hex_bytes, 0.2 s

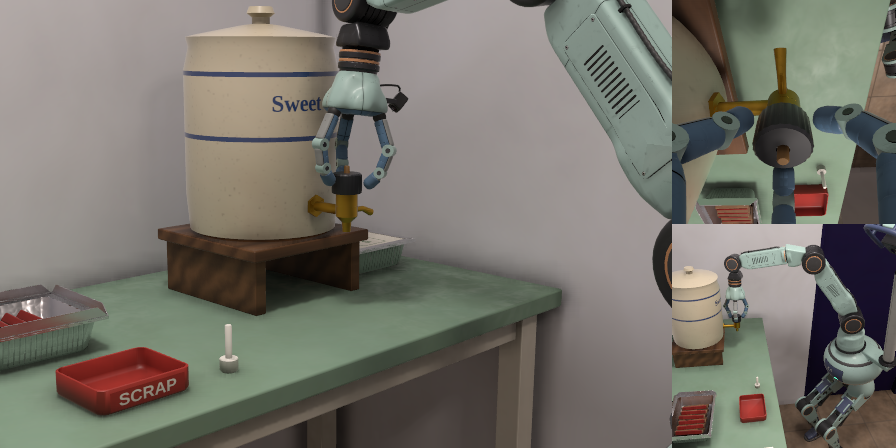R 17 179 1307, -10 99 -8, 21 -6 -98, 50, tips 0 -33 146, 29 16 147, -29 16 147. Base. Camera 1202, 0 19 98, 100 0 0

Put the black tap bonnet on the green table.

8008008008847BDC9AA5F800800800800800800800800800800800800
